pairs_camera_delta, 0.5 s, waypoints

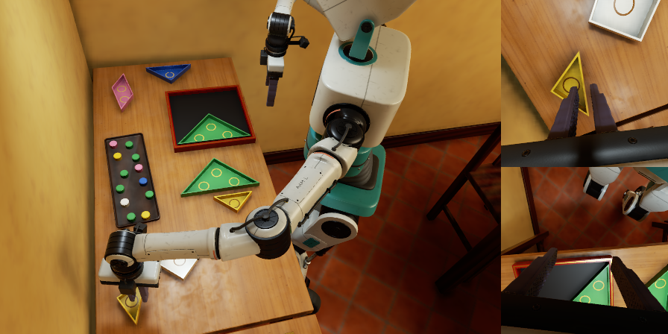R 65 -251 1382, -7 61 79, 0 79 -61, 90. L -283 327 1043, -8 62 78, 100 7 4, 20. Base. Camera 1096, 8 -61 -79

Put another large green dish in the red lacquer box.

R: position x=-62 y=+103 z=-25 rotation rx=-1.4 ry=+8.3 rz=+11.9 grip=-50 | L: position x=+0 y=+0 z=+0 rotation rx=+0.0 ry=+0.1 rz=+0.0 | base forward=-1 left=+0 turn_left=+0.0
